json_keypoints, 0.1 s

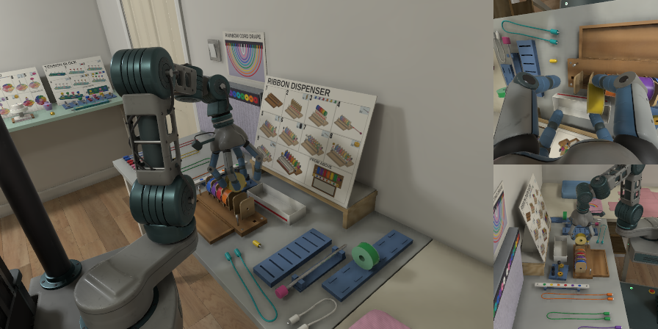R 433 213 141, 7 -30 -95, 55 81 -22, 82, tips 0 -49 157, 52 0 157, 0 51 157, -49 0 157. Base. Camera 157 -544 605, 33 82 -46, 91 -41 -9
{"arm": {"points": [424.9, 248.7, 254.9, 405.0, 171.7, 151.6, 460.6, 254.0, 129.7], "thumb": [0.0, -49.5, 157.4], "index": [51.8, 0.0, 157.4], "middle": [0.0, 51.2, 157.1], "ring": [-48.7, 0.0, 157.4]}, "base": [0.0, 0.0, 0.000]}

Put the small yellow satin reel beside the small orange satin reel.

{"arm": {"points": [424.6, 249.0, 253.2, 405.7, 172.8, 149.9, 460.1, 252.8, 128.4], "thumb": [0.0, -50.4, 157.5], "index": [48.9, 0.0, 157.2], "middle": [0.0, 48.5, 156.7], "ring": [-49.5, 0.0, 157.4]}, "base": [0.2, 0.0, 0.000]}
